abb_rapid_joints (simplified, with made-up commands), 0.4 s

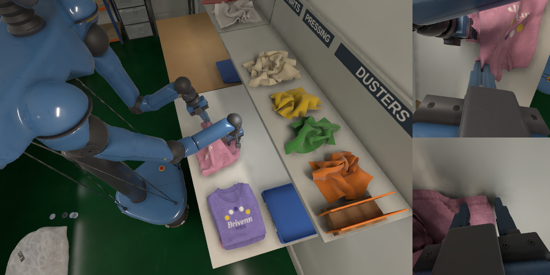R joints -18 27 66 2 -87 -79, 593 -45 20, 9 7 -99, 99 12 10, 46. L joints -24 2 127 6 -102 -66, 459 22 188, 39 -29 -88, -92 -1 -40, 4. Torso joints 705. Base. Camera 338 -558 1002, 10 50 -86, 97 -24 -3
T_ROB_R: MoveAbsJ [-17.6,26.9,65.9,2.0,-86.7,-79.5], v10, fine, tool0;
T_ROB_R: g_MoveTo 45.9;
T_ROB_L: MoveAbsJ [-23.9,2.4,127.4,6.1,-101.5,-66.3], v10, fine, tool0;
T_ROB_L: g_MoveTo 4.0;
Set_torso [705.5];
Set_base [0.0,0.0,0.0];

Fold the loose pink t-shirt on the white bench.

T_ROB_R: MoveAbsJ [-17.7,27.1,64.8,2.0,-85.8,-79.4], v20, fine, tool0;
T_ROB_L: MoveAbsJ [-23.9,2.4,127.4,6.1,-101.4,-66.2], v10, fine, tool0;
T_ROB_L: g_MoveTo 0.0;
